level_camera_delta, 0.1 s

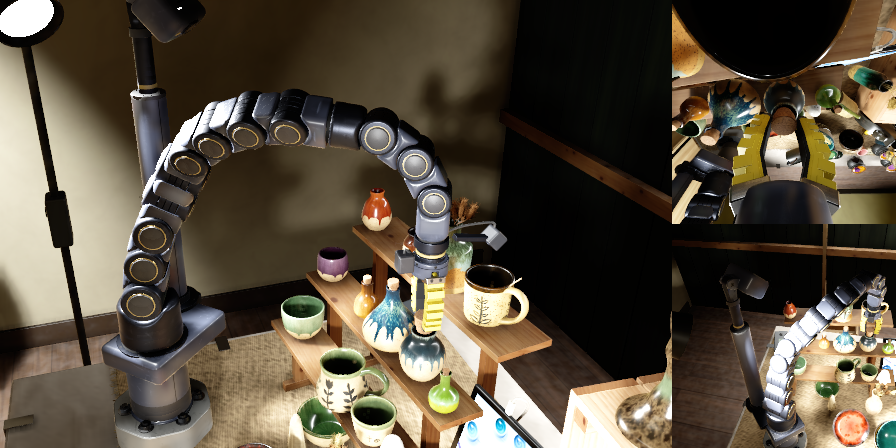R 124 544 821, -1 100 0, 20 0 -98, 27. Camera 864, 0 45 89, 100 0 0

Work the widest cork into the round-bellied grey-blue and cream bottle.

R500506500500500500497
